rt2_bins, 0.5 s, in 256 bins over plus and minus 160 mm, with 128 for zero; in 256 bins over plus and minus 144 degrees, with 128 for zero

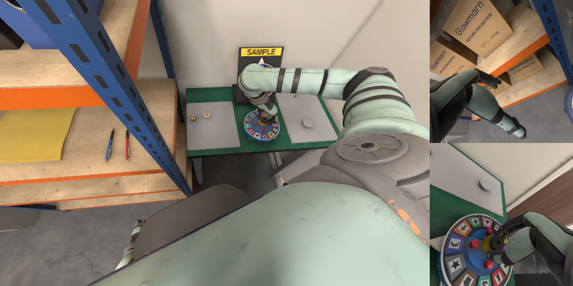R 348 -393 377, 0 0 -100, -78 -63 0, 28, tips 13 19 104, 20 59 106, 6 60 106. L 177 243 81, 0 0 -100, -100 0 0, 81, tips 13 10 103, 18 -89 104, 3 -90 105. Base. Camera 101 -30 903, 39 -22 -89, -42 -91 4

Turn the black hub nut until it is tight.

0 128 128 128 128 128 128 231 128 132 128 128 125 128 128 124 128 128 128 128 128 128 128 0 128 128 128 128 128 128 128 128 128 128 128 128
